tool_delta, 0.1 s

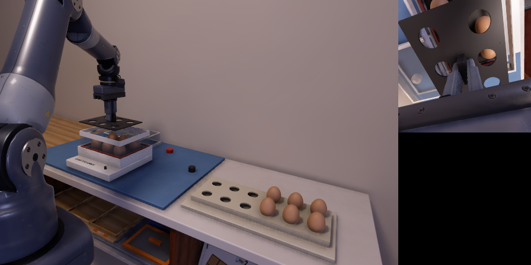R -319 247 942, 1 100 0, -47 0 -88, 11. Base. Camera 426, 2 29 96, 100 -6 0

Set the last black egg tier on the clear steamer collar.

R501501500500500500489 B500500500
